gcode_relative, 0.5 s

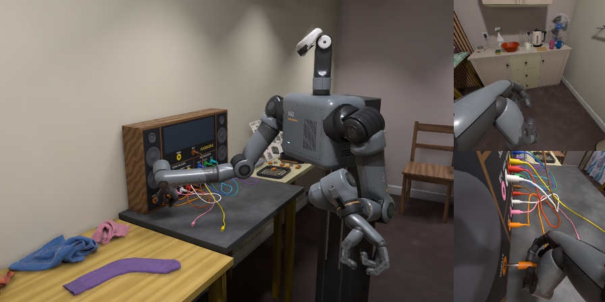R 526 -516 42, 41 -33 -85, -91 -11 -40, 0, tips 16 33 108, 25 56 109, 6 45 64, -14 43 56. L 316 497 212, 50 23 -84, 60 -79 13, 11, tips 18 -27 108, 26 -65 109, 6 -44 75, -13 -40 67. Base. Camera 916 1051 702, -41 -88 -25, -91 42 -1

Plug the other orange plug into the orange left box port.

T1 G91 G1 X1.2 Y-5.0 Z5.2 A0.0 B0.0 C0.0 S0.1
T2 G91 G1 X0.0 Y0.0 Z0.0 A0.0 B0.0 C0.0 S10.4
